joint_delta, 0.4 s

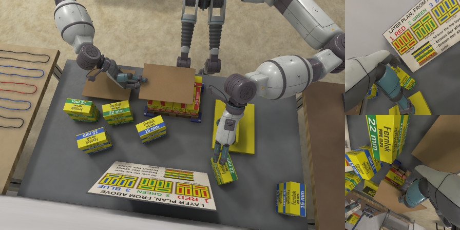R joints 126 90 -103 118 139 -58 100, 560 -291 153, 6 100 3, 1 3 -100, 0, tips 21 46 152, 29 66 154, 6 65 154. L joints 123 36 -84 105 53 -78 63, 821 45 165, 5 4 -100, -99 12 -5, 119, tips 22 21 148, 29 -137 150, 6 -136 151. Torso joints 311. Camera 1075 -135 1037, -38 -2 -93, -6 100 1

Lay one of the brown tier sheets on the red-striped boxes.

R499500499499501501498500t501511496i500493497m500497499 L499455504385493447585500t500500500i500499500m500500501 T501
